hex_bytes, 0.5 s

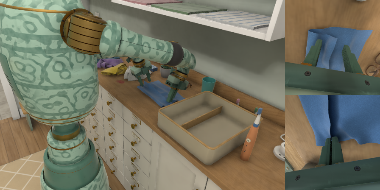R 156 573 969, -34 91 -22, 77 41 49, 2. L 34 563 1151, 28 94 18, 79 -34 51, 44. Base. Camera 600, 2 49 87, 100 -3 0

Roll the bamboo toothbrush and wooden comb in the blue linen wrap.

80A8767955AA7FA7FEC6A7FF88270B887813808999800800800
